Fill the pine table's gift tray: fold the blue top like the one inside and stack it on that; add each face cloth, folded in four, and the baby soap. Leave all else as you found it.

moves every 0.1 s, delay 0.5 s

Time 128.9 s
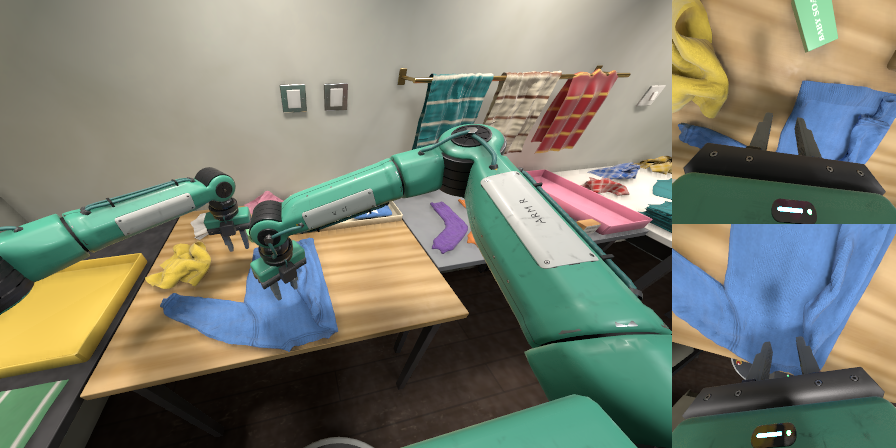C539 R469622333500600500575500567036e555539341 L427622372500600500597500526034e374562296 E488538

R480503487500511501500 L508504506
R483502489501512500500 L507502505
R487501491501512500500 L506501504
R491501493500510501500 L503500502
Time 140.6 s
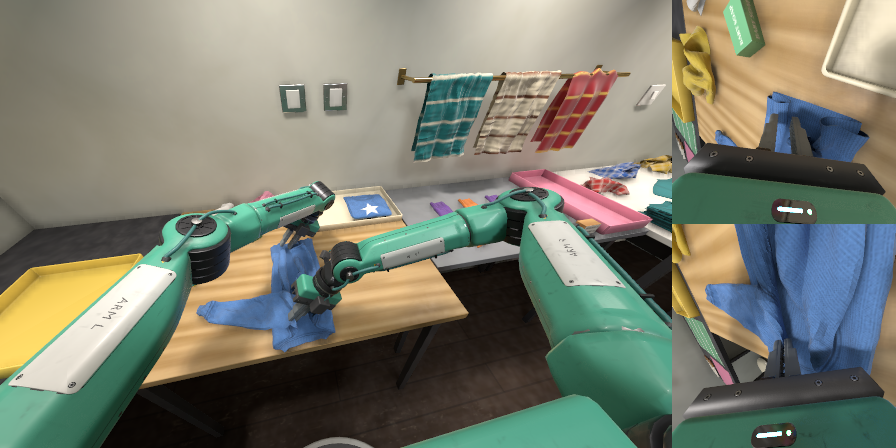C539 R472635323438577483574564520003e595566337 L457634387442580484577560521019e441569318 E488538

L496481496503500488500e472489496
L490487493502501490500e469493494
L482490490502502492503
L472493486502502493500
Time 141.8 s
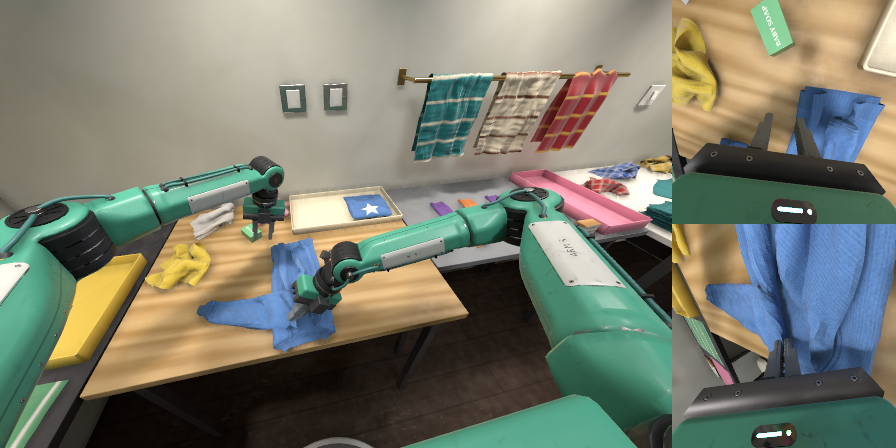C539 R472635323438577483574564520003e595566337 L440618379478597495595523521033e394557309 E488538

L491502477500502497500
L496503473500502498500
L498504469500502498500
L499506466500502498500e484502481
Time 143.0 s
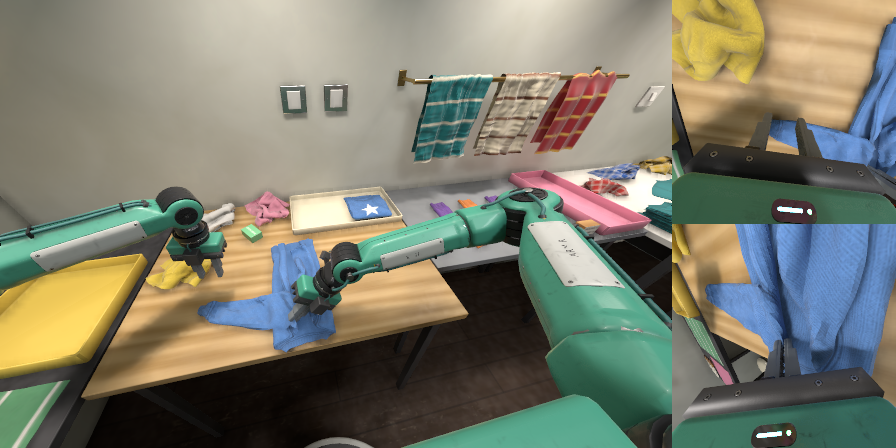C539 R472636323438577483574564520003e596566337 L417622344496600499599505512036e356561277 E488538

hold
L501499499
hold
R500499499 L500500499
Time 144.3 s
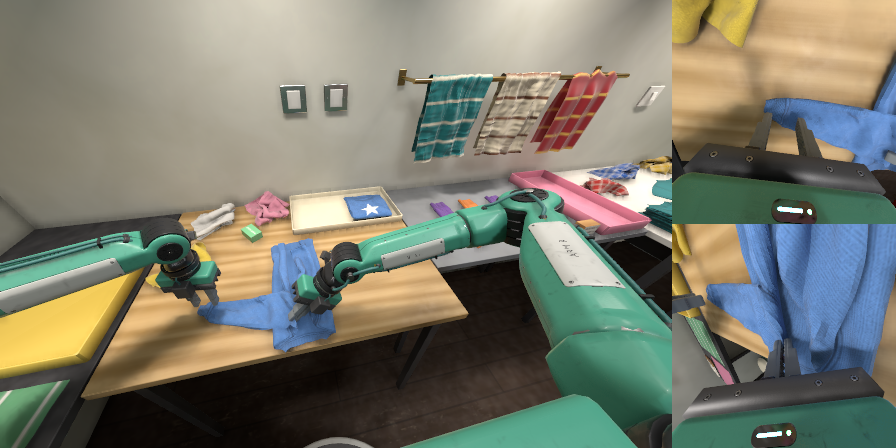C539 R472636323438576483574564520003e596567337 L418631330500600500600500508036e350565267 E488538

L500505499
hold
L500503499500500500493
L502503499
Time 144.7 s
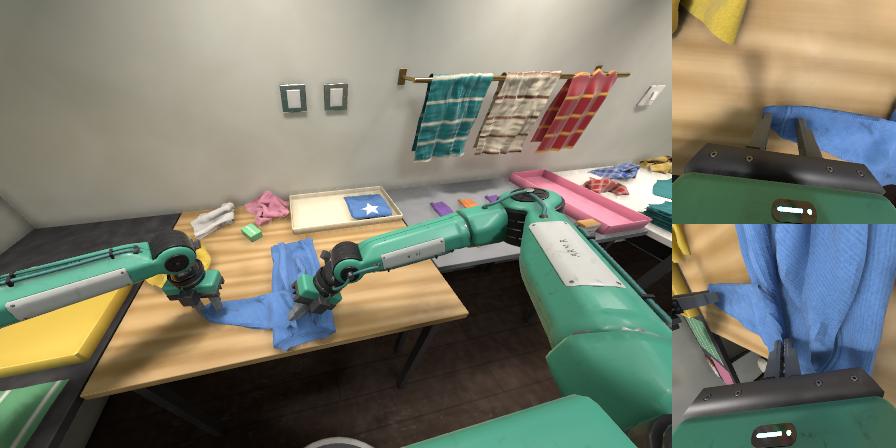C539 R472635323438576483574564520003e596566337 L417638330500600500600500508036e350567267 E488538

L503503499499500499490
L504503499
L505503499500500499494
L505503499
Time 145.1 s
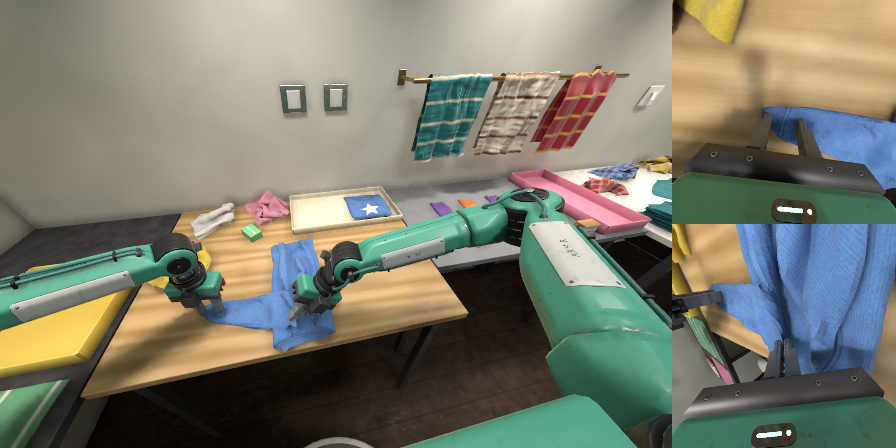C539 R472635324438576483574564520003e596566337 L417639330500600501600500508036e350568268 E488538

L505503499500500500494
L505503499
L505503499500500499496
L505503499
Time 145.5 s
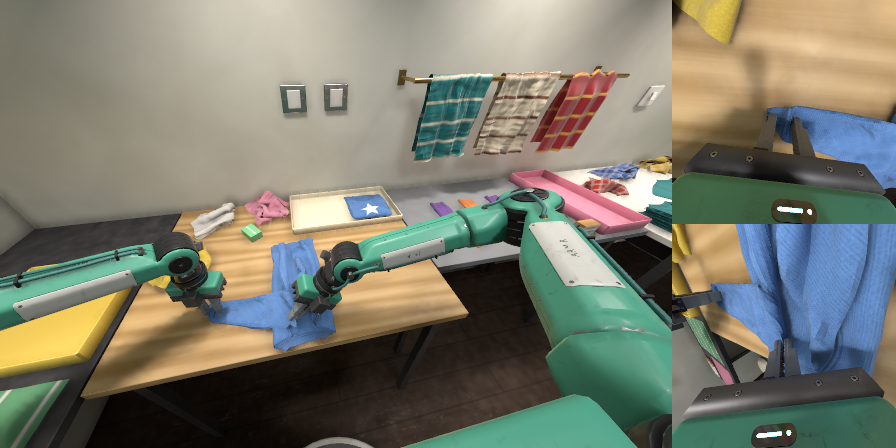C539 R472635324438576483574564520003e596566337 L418639330500600500600500509017e351568269 E488538

L504503499
L503503499499500500500
hold
hold
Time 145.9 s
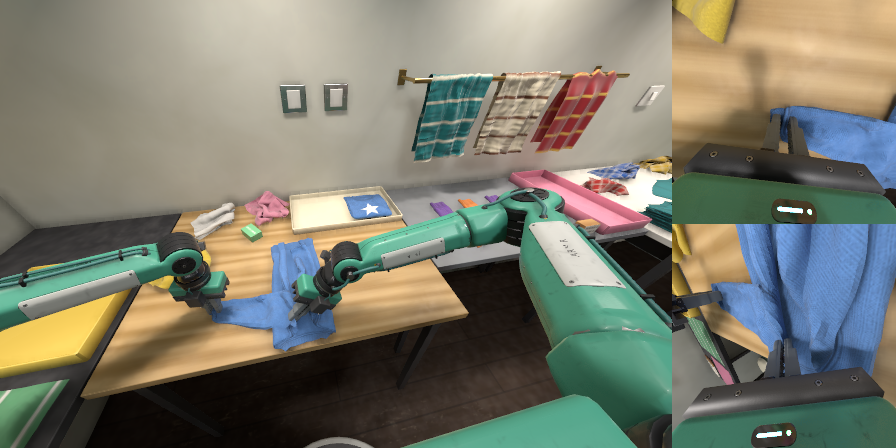C539 R472635324438576483574564520003e596566337 L420639331499600501600501509007e352568270 E488538

hold
hold
hold
hold
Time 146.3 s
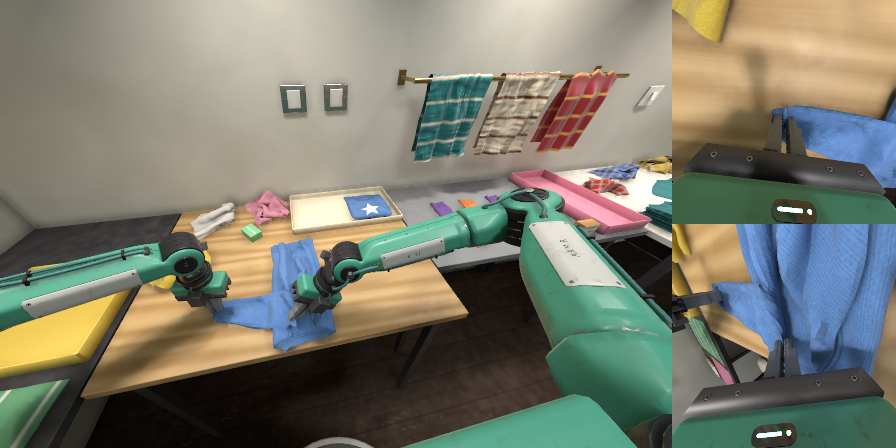C539 R472635324438576483574564520003e596566337 L421639331499600500600501509007e352568271 E488538

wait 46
L502497499500501499500
L504491501500502499500
L505483503500503500495
L505477504500503500500
L506475504500503500500
L507476505500504500500
L510478508500508500500
L514480511500513500500e510488516
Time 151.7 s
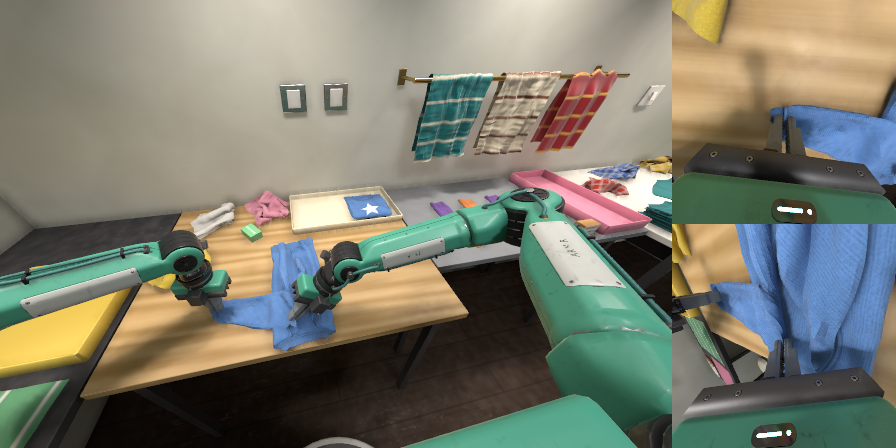C539 R472635324438576483574564520003e596566337 L421638331500600500600500508006e352568271 E488538

L519479514500515500500e514489521
L523479517500515500500e519492525
L525481519500515500500e522493527
L526483520501515500500
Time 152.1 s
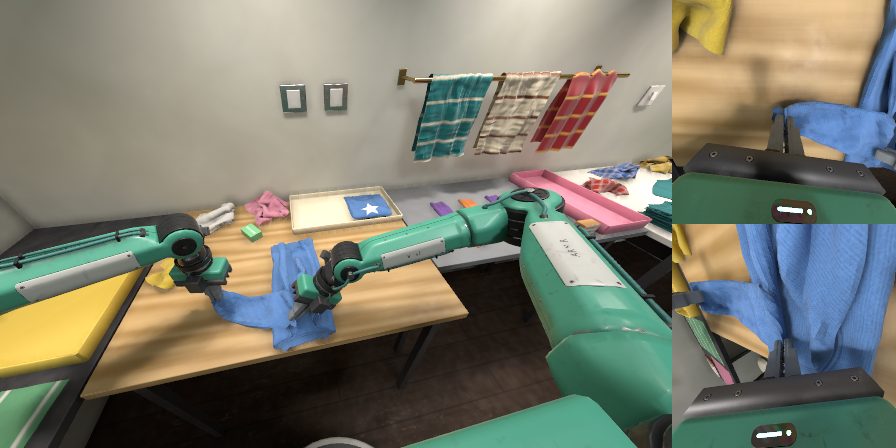C539 R472635323438576483574564520003e596566337 L424628333500600500600500502003e354564273 E488538

L526487520501515500500
L526491520501515500500
L526496520501516500500
L525499520500517500500
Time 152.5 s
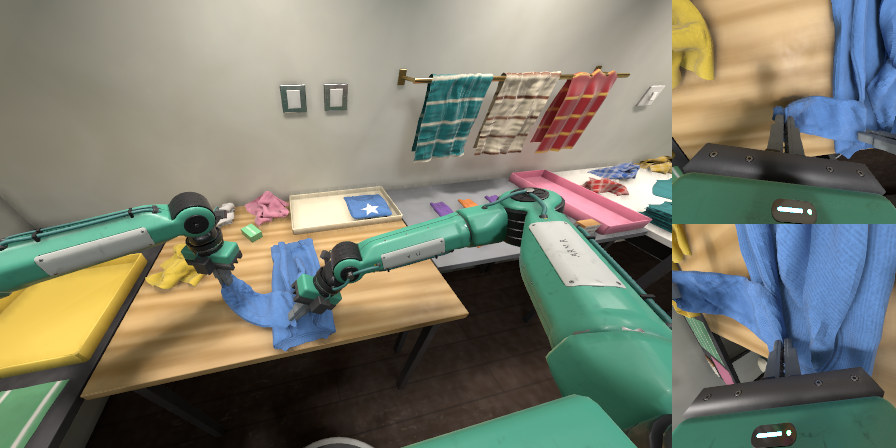C539 R472635323438576483574564520003e596566337 L432619339500600500598500481003e359560281 E488538

L525501520500517500500
L526502520501517500500e528499521
L525502519501517500500
L523502518501517500500
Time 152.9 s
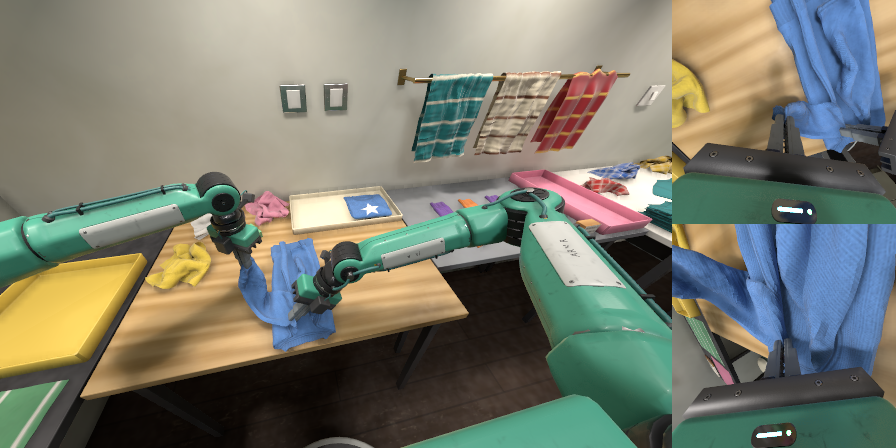C539 R472635323438576483574564520003e596566337 L441614347500600500593500462003e369557292 E488538

L519503517501517500500
L514504515501517500500
L510507513500516500500
L506511512500514500500
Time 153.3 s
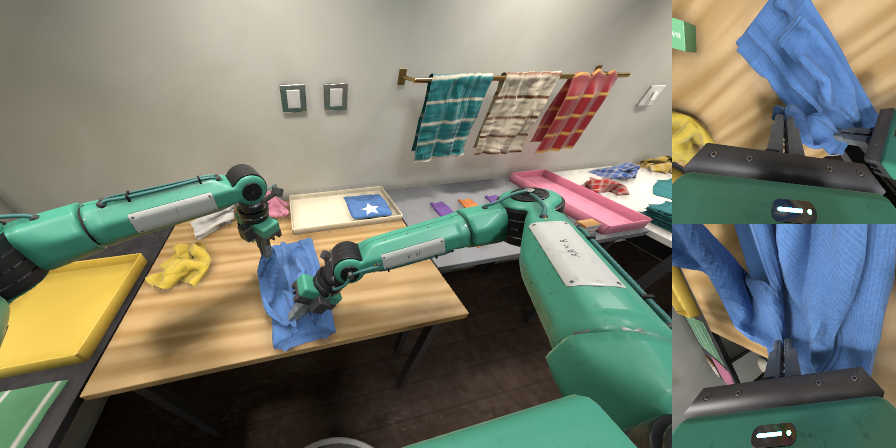C539 R472635323438576483574564520003e596566337 L454614358500600500578500437003e381557301 E488538

L504515511501513500500
L503518510501514500500
L502519508500514500500
L500517507501512500500e507508503
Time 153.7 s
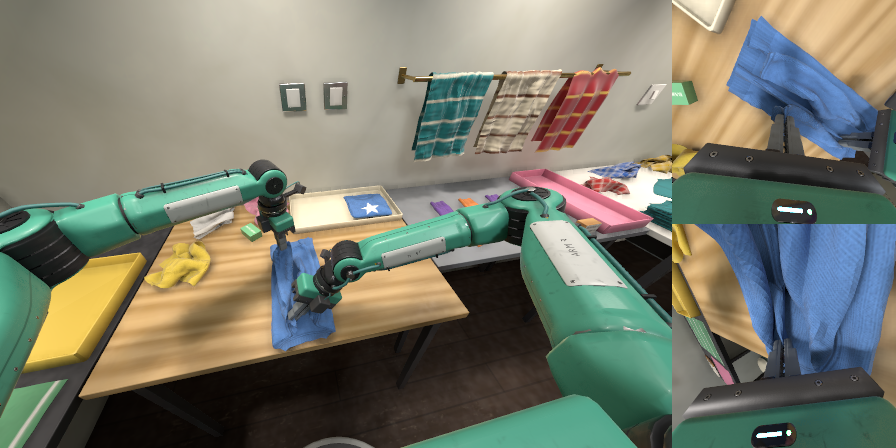C539 R472634323438576483574564520003e596566337 L462615366500600500559500419003e390558307 E488538

L499515504501508500500e506505503
L497513502500504500500
L496512500500502500500
L495510500501502500500
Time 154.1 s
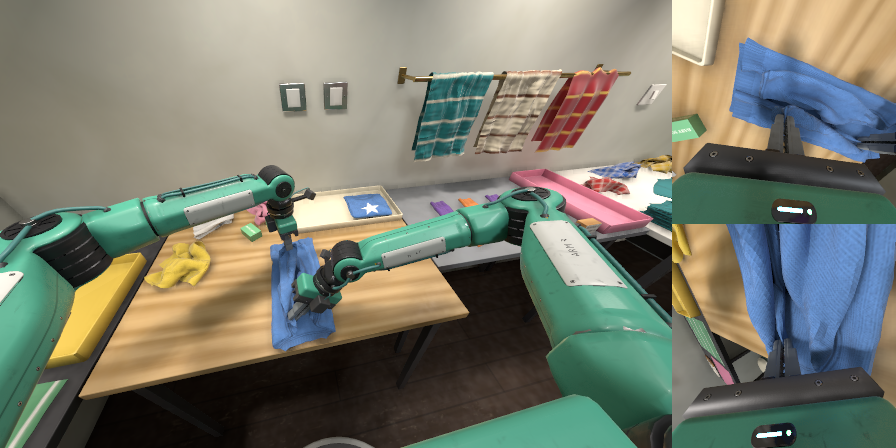C539 R472634323438576483574564520003e596566337 L465620370500600500543500410003e395562309 E488538

L495508500
L496505500500501500500
L498502499
L499500499
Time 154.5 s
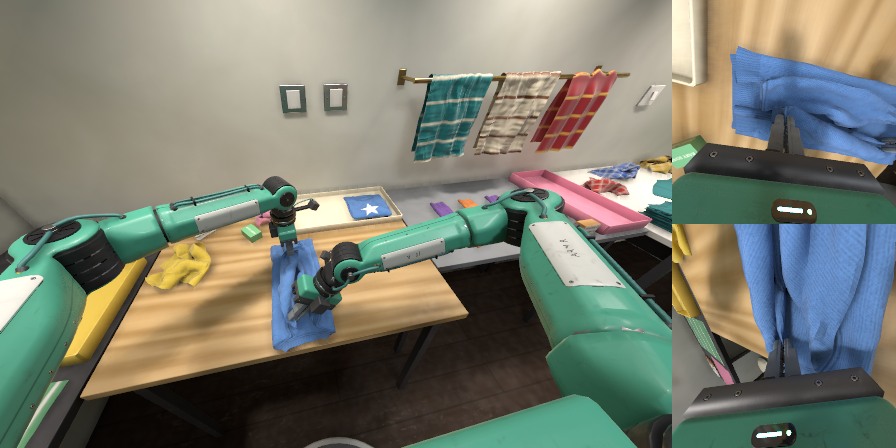C539 R472635323438576483574564520003e596566337 L464630373500600500529500404003e397565310 E488538

hold
hold
hold
hold
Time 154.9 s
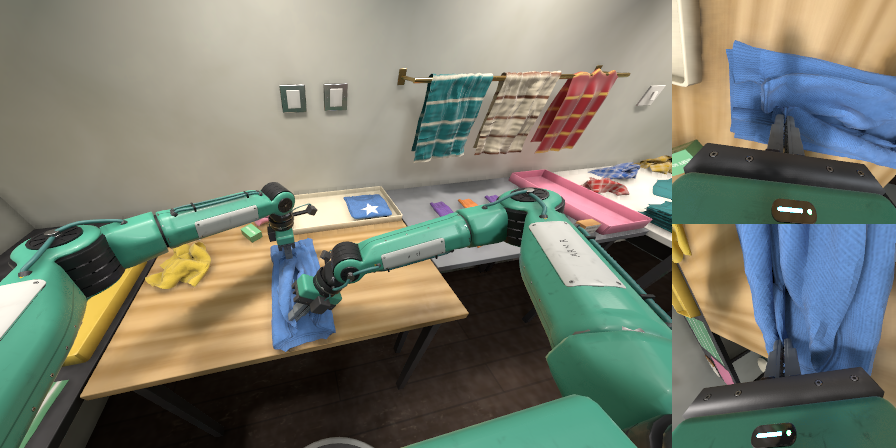C539 R472635323438576483574564520003e596566337 L463634374500600500527500404003e396567309 E488538

R499499499500500500510
R498499498500500500513
R498498498
hold
R500497499501500499500
R502495500501500497504
R504493500501500497500
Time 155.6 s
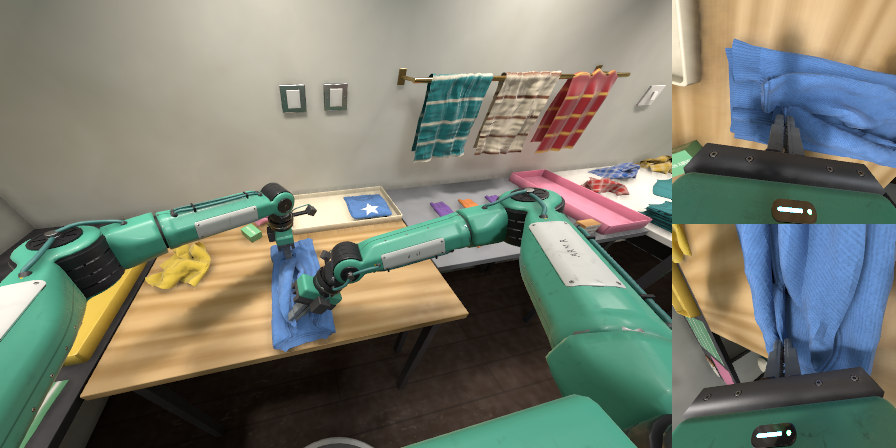C539 R472635323438576483574564520007e596566337 L462634374500600500526500404003e396568309 E488538

R506493500501500497500
R508492501501500497500
R509491501500501496504
R509488501499503495500 L499499501
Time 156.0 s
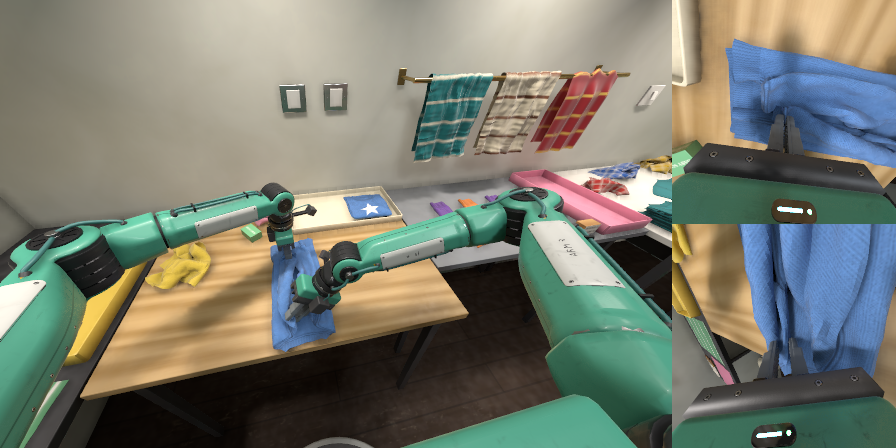C539 R472634323438577484574564520016e595566337 L462634374500600500526500404003e396568309 E488538

R509485502499506492500e498480500 L498499504
R510481502499507491500e498476500 L497500507
R512479501498507491504e500478499 L495500509
R513479502498508491500 L496499509
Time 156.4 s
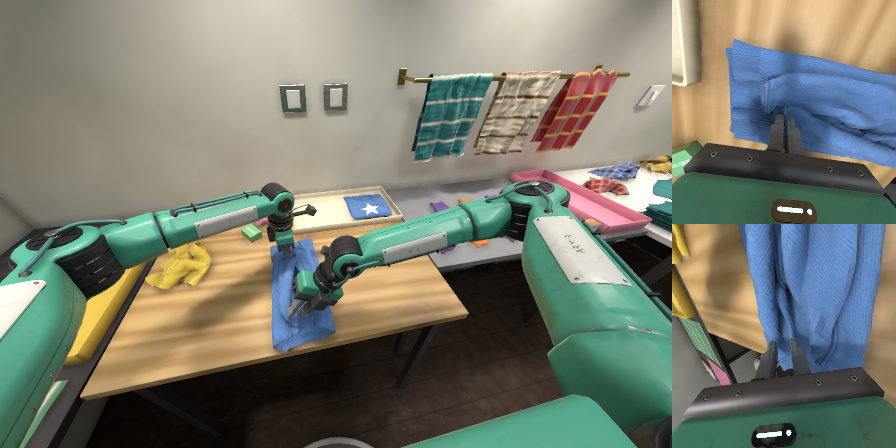C539 R474632324442580485577560521020e596562337 L462634374500600500526500404003e396568309 E488538

R513481502498508491500 L497500506500500500510
R511485502498507491500 L498500504500501500506
R510489502498507492503 L499499502501501500512
R510495501498509494500
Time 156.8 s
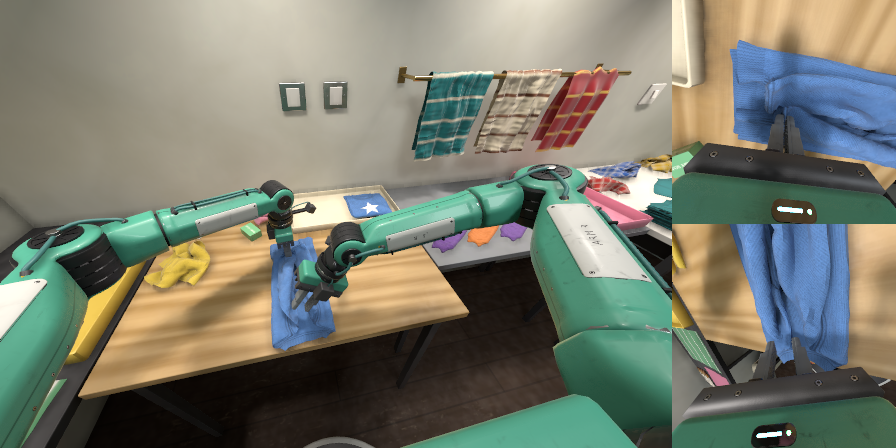C539 R478625325448585487583553515024e596553337 L462633375500600500526500404003e397567310 E488538

R510498501498510496500 L500499500500500500510
R509500501498511497500 L499498502
R509500500499511498500 L498497504
R509500499499511498500 L498496506
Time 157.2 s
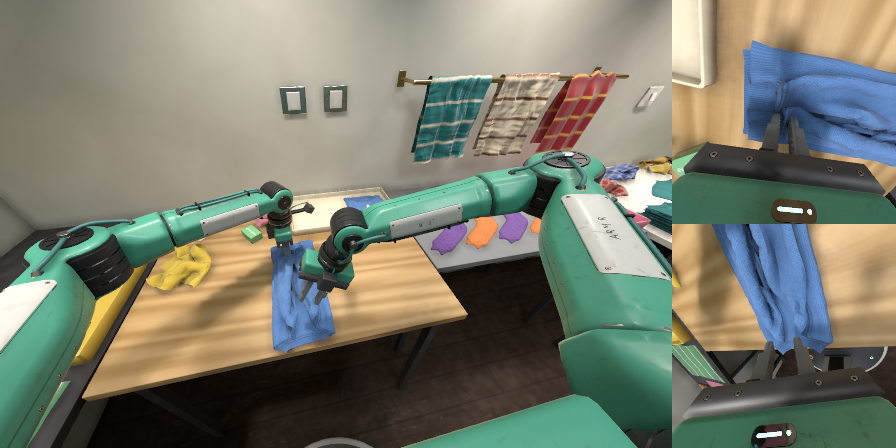C539 R484619326458590490591542503028e597547336 L460636379500600500526500404013e398569310 E488538

R509501500498511498503e505495496 L498495507
R510501500498511498500 L498494506
R509500499498511498500 L497493504500500500505
R509501499498511497500 L497487501
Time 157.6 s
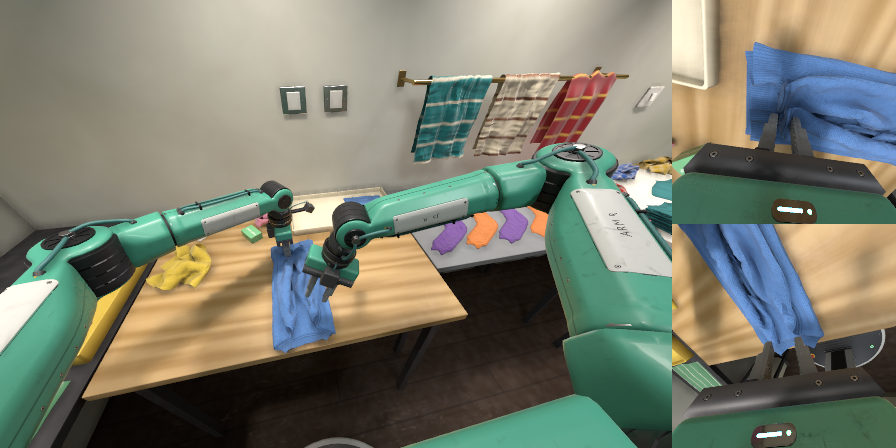C539 R488617327465593492593534489031e598544335 L460635380500600500526500403020e399569311 E488538

R509502499498511497500 L497482498500500500503
R508501498499511498500 L496477496
R508501498499510498503 L495475494500499500503
R508501498498510498500 L493477493e493486498
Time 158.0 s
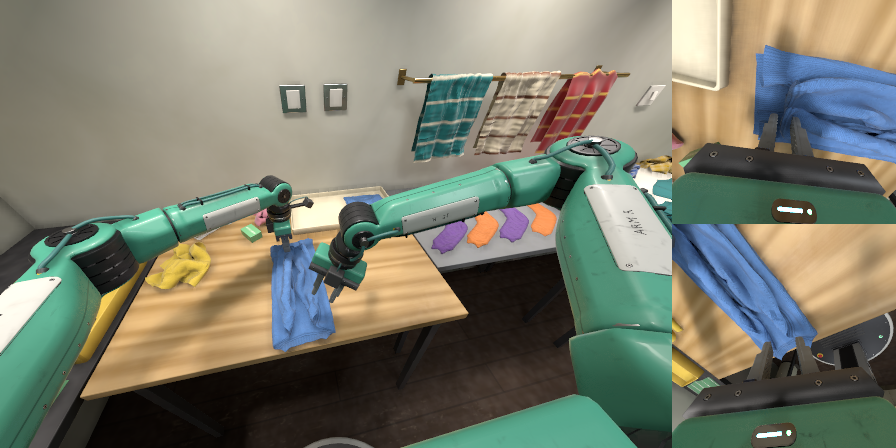C539 R492617328466594495591531472034e601541333 L460633383500600500526500403020e400568311 E488538

R508501499498511498504 L493483492e492489497
R507502499498511497500 L494491489501501500500
R507502498498511497500 L495497486502502499500
R506501498499511498500 L495500481502502498500
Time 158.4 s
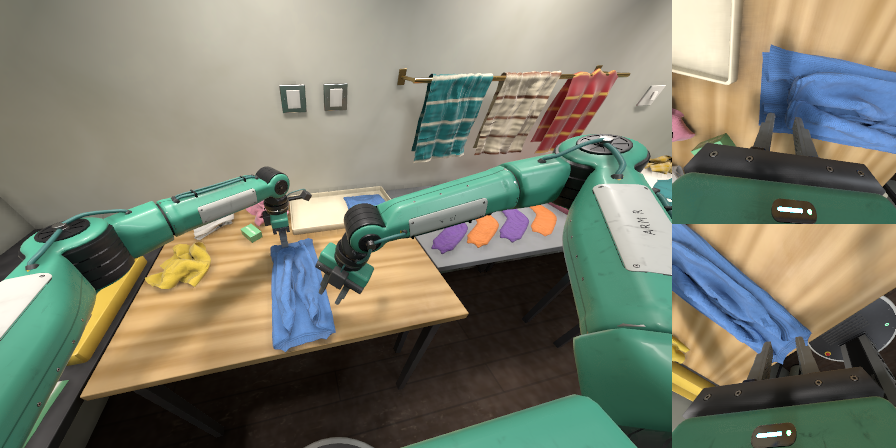C539 R497618327469595499585527454034e603540331 L458626383500600500526500403027e399564311 E488538

R506500498499511498500 L496500476502502498503
R506501498498511498500 L497499471502502498500
R505501499498511498503e498496500 L497499468501502498500
R504501499498511497500 L498500465501502498500
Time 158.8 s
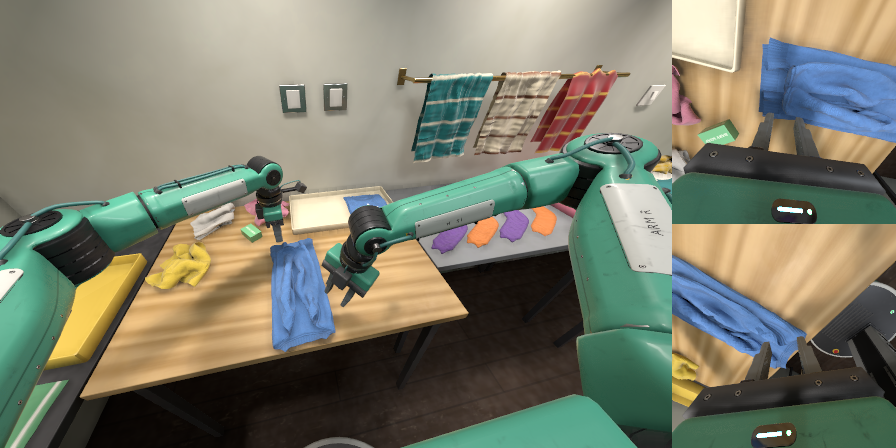C539 R500618327472596500578523442038e605539331 L456618381500600500526500404030e394560309 E488538

R503500498498511497500 L499500462502502498500
R503500498498511498500 L499500459502502498500e478500483
R503500499499510498500 L499500458501502498504
L499500458501502498500
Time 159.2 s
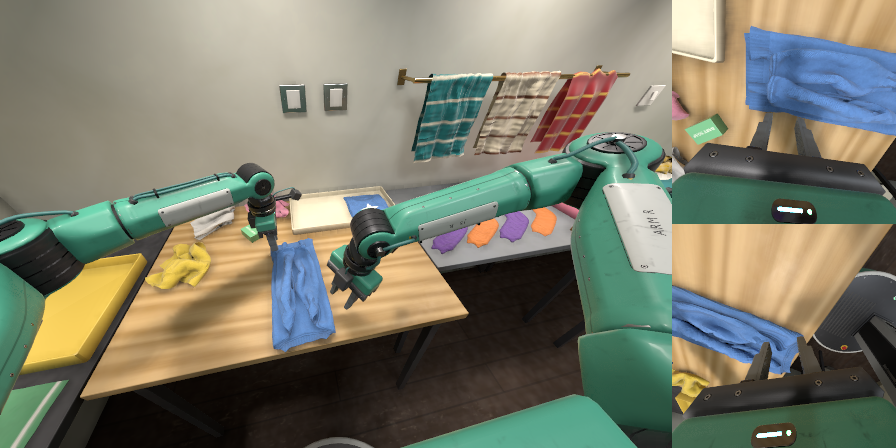C539 R503619327476597502566518428038e606539330 L454619370503600504523503403033e385561304 E488538

R500499499500502499500 L500500459501502498505
L500500460501502498500
L500500461501502499506
L500501463502502499500e488500486
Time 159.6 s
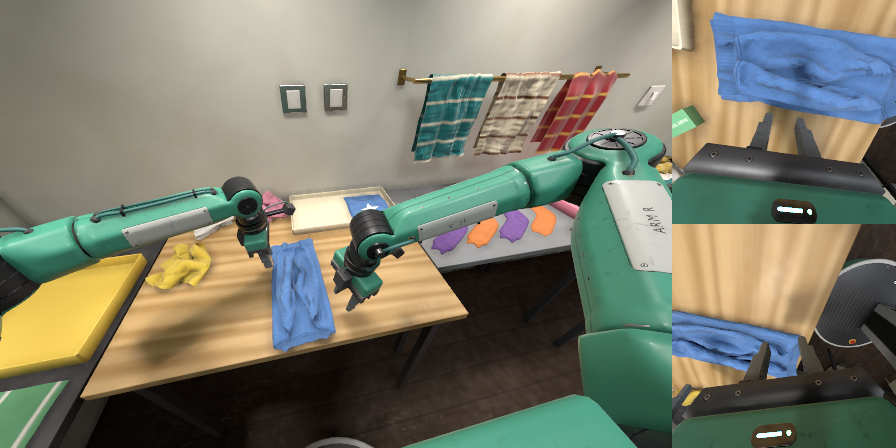C539 R505620327479598503554514417041e605537330 L453619354506600507520506402033e374561296 E488538

L501501466502502498500e487499485
L501500471501502498500
L500500475501502498503
L500500480501502498500
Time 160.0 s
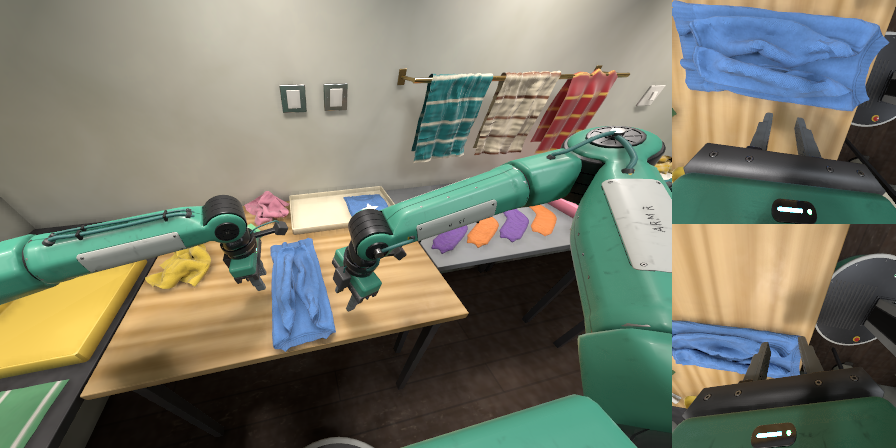C539 R505620327481598504549513414041e604537331 L453619337509599509517507402035e366562288 E488538

L501499485502502498500
L501499492
hold
hold
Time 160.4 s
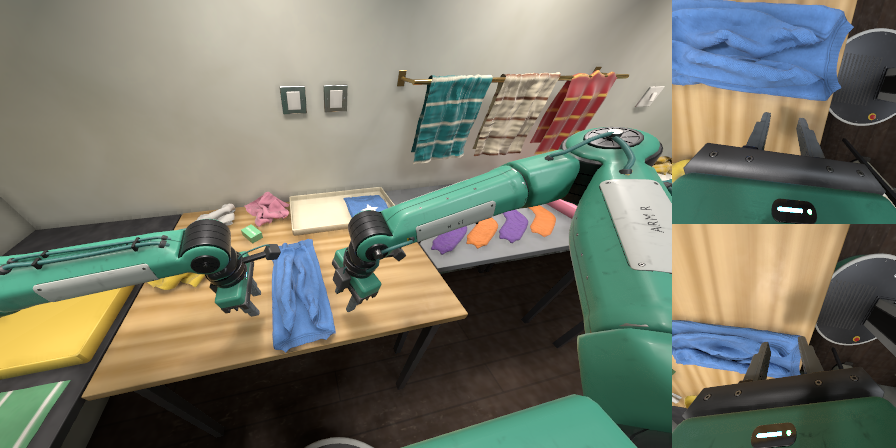C539 R505621327481598504549513414041e604537331 L453620323512599512515510402039e360563282 E488538

hold
hold
hold
R501499499 L500500499
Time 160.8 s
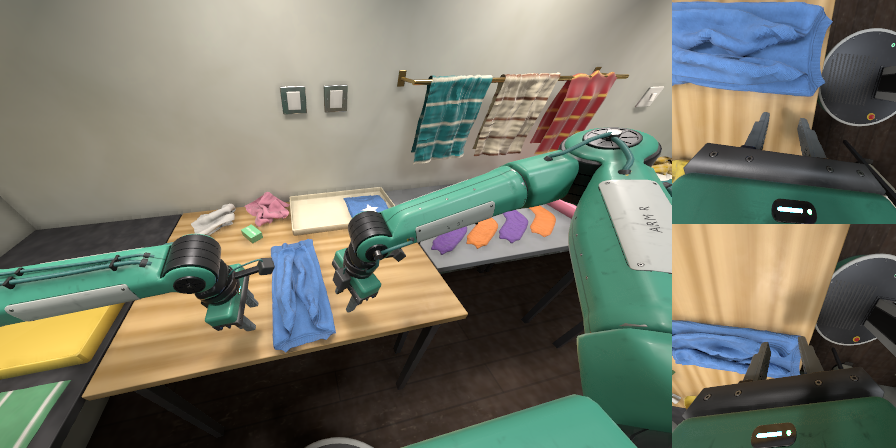C539 R505621327481598504549513414041e604537331 L453621316515598514513512401042e357564278 E488538

hold
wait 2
R497503497500501501500 L504502499
R494506495499503501500 L508505498500499500497
R492508493499503500500 L511508497
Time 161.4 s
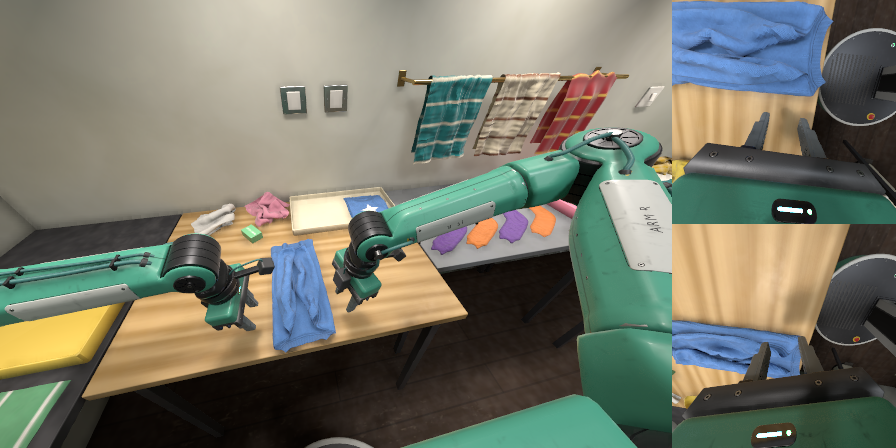C539 R505621327481598504549513414041e604537331 L453621316515598513513511401042e357564278 E488538

R490509493500503500500 L514510496
R488512491500503500500 L516512495499499500500
R488513491499503500497 L516513495
R489512492499503501500 L514513496
R490512492e495532507 L511511496
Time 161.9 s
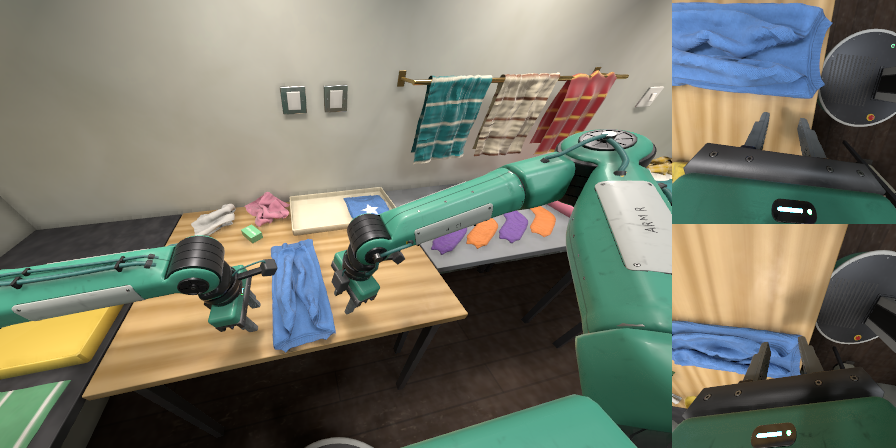C539 R504622326481598503547512413041e603538332 L454622316515598513513511402039e358565280 E488538

R492512493500502500500e505565505 L509511497500499500500e507507507
R496512496500503500500e509578500 L508513497e506506506
R498514498500503500500e507562497 L506514498
R499516499e502535497 L502515498
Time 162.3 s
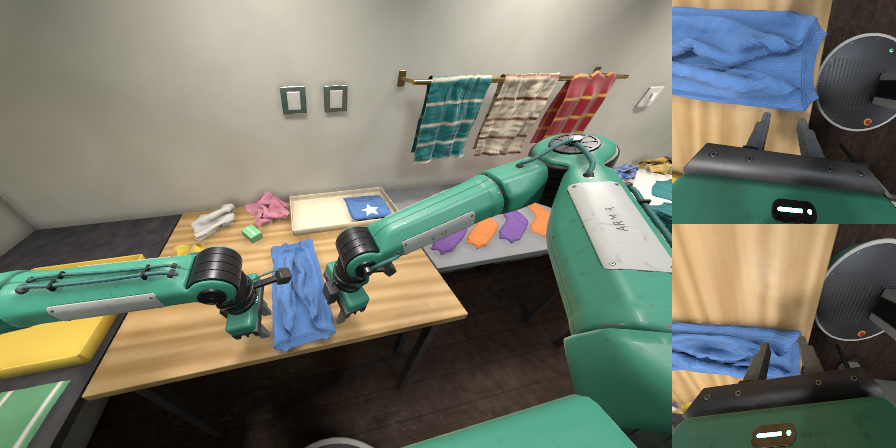C539 R499628323481598503543511411038e596541335 L461628314514598512514510402039e363569285 E488538

R499515499 L500515499
R500512499 L500512499
R500509499 L500508499500500500497
L500504500
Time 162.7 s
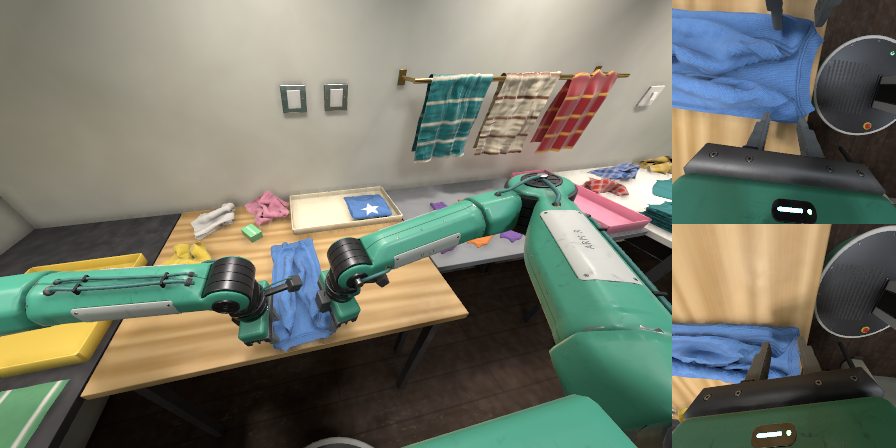C539 R495632320481598503540511409038e596563337 L465632313514598512515510402039e367571289 E488538

R501505500500500500493 L500504501500500500494
R500505501 L499503502
R500505503500500500490 L499503504500500500493
R499504505 L499503505
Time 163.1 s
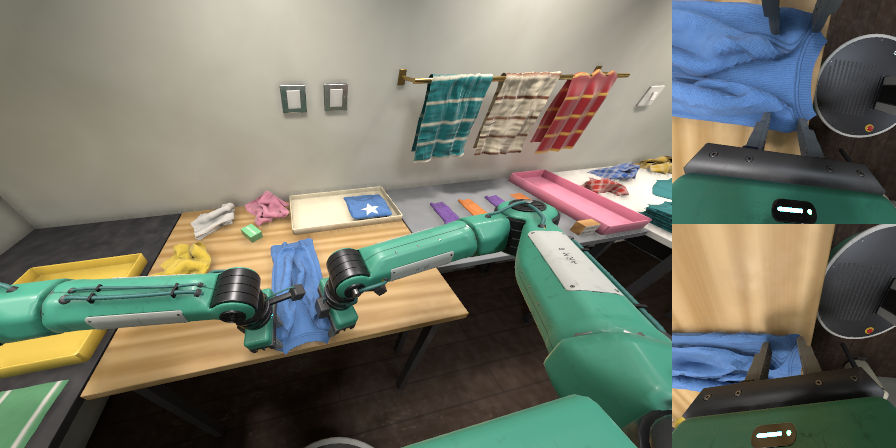C539 R495638320481598504539511408038e596573336 L466639313514598512515510402039e367575289 E488538

R499504505500500500490 L499503504501500500493
R499504504500500500490 L499503504
R499503504501500500494 L499502504500500500493
R499504504 L498503504
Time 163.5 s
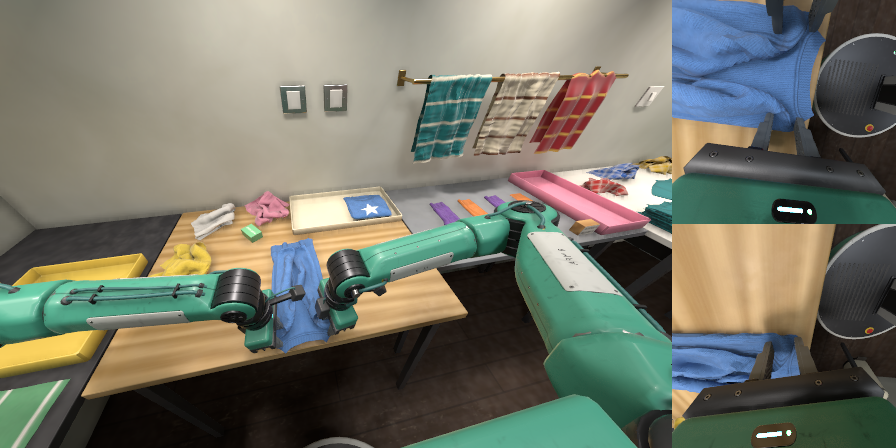C539 R495639321481598503539511408031e596573337 L465639313514598512515510402031e367575289 E488538

R499504504500501500495 L498502504501500500496
R500503504 L499502504
R500504503500500500500 L499502503500499500500
hold
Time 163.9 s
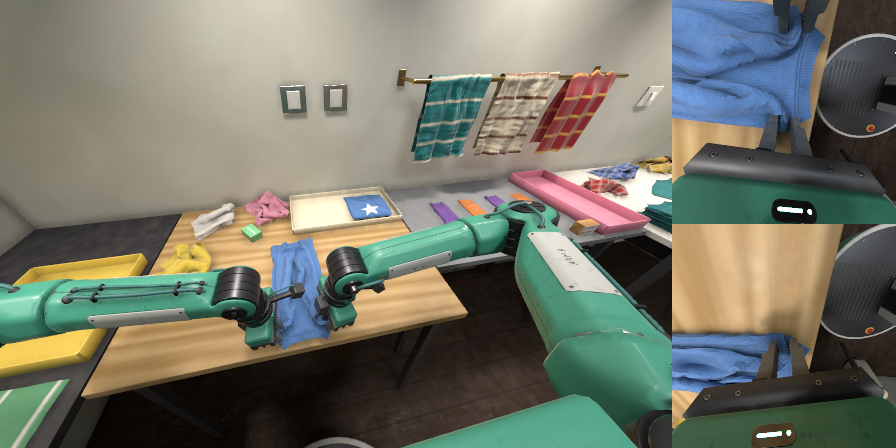C539 R494639322481598503539510408017e596573337 L465639315514598512515510402018e367575289 E488538

hold
hold
hold
hold
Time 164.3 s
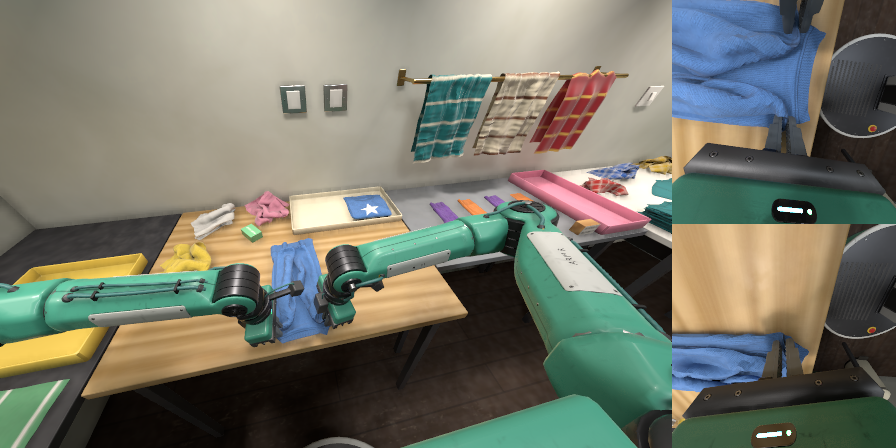C539 R494639324481598503538511408007e596573337 L465639316514598513515510402008e367575289 E488538

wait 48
R500500501 L500498501
R501496502 L500494502499500500500
R501490503499500500495 L500489502499500500495
R501484503 L500484501
R501482503499500499500 L500481501499500499500
R500481503 L500481502
R499481504499500500500e500488501 L500481504499500500500
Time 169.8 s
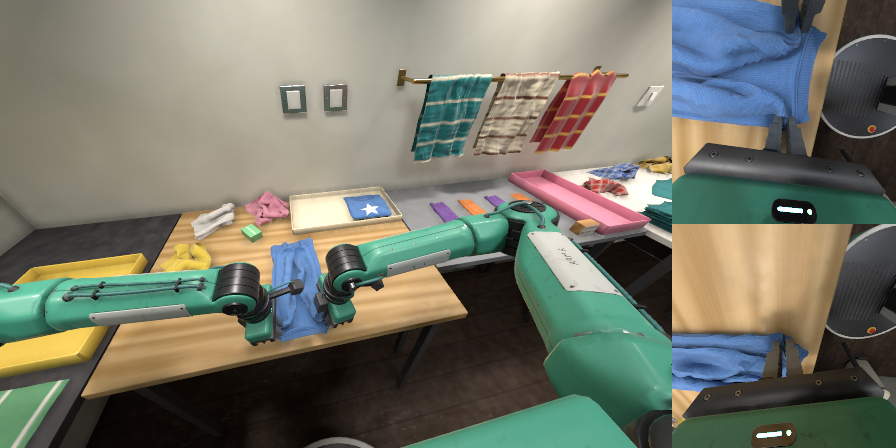C539 R494638324481598503539511408006e596573337 L464639317514598512516510402007e367575289 E488538

R500481504499500500500e500489500 L500481504
R499481506498500499500e499489502 L499481505498500499500
R498482507496500499500 L498481507496500499500e499489501
R497481510496500499500 L496481510496500499500
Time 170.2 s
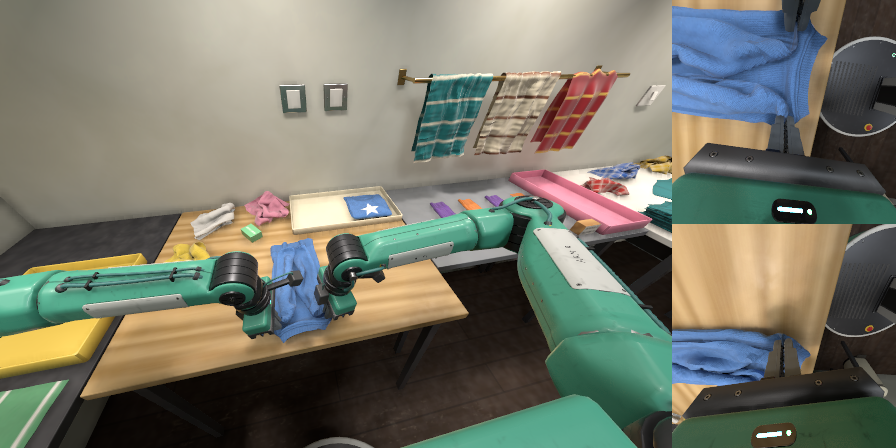C539 R495633325481598502539509408003e597570336 L464633318515598511516508402003e367572289 E488538

R497479513496500499500 L497478513497500499500
R497481513496500499500 L497481513496500499500
R496481515497500499500 L496481515496500499500
R496483516497500499500 L495484516496500499500
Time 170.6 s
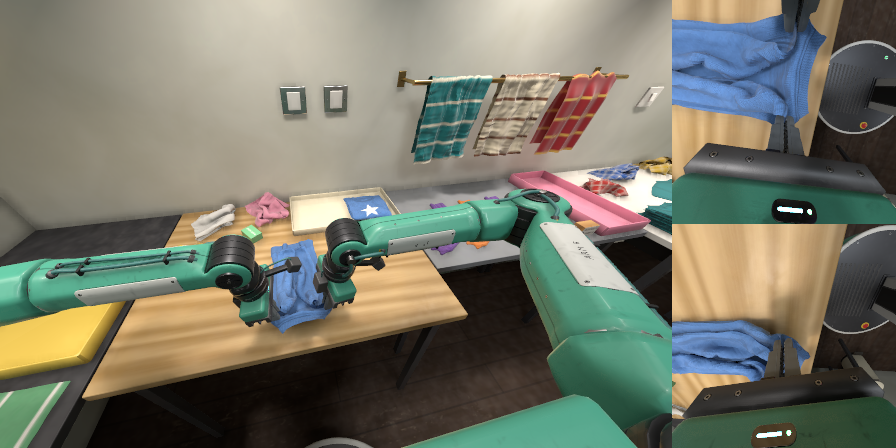C539 R494625328482598500539507408003e597565337 L464625320516598509516506401003e367568289 E488538

R495486516496500499500 L495486516496500499500
R495488517496501499500 L495488517496500499500
R495489519496502498500 L495489519496499499500
R495490520496502498500 L495490520496498499500
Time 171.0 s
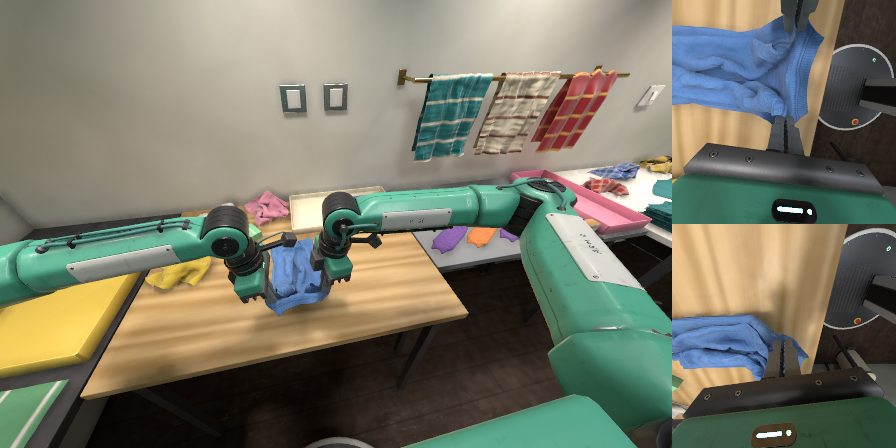C539 R493616333483598493539500408003e595560337 L463616325517598502516500401003e367562290 E488538

R494491521495502498500 L494491521496498499500
R494493522495502498500 L494493521496498499500
R494494522496502499500e489501503 L494494522495498499500e510497509
R495495522496503499500e484500504 L494495522495498500500
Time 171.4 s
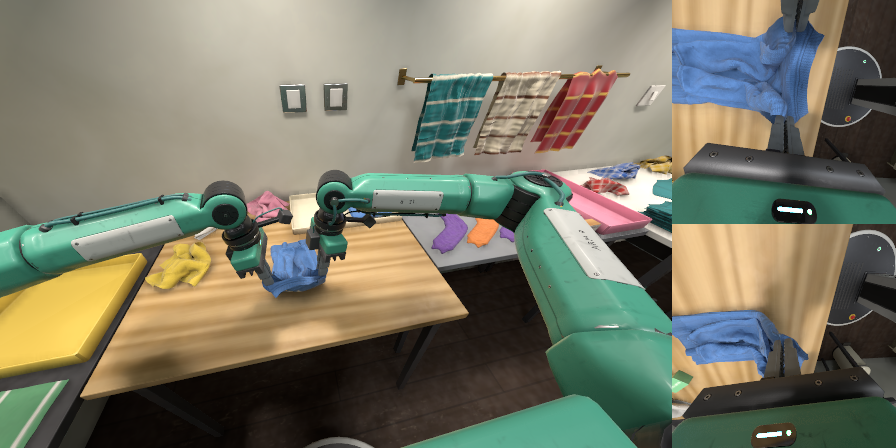C539 R491610341484598488538494408003e592558338 L461610333519598496516493401003e369560291 E488538

R495497521496503498500e482498504 L494497521496498500500
R494500521495502498500e480501504 L494500521495499499500
R494502521494502498500e479504504 L494502521494499499500
R494505522494502497500e476507504 L494505521494498499500
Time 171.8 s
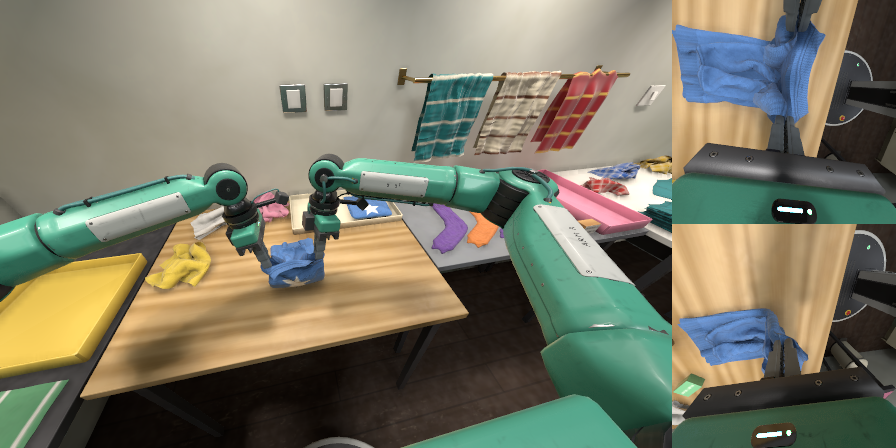C539 R489606349487597481535487407003e586557340 L458606341520597491518487402003e371560294 E488538

R494508521495502497500e475507504 L495508521495498499500e509503506
R494510520495502498500 L494510521495498499500e518507513
R495511520495502498500 L494511520494498499500
R496511518494502497500 L496511517494499499500
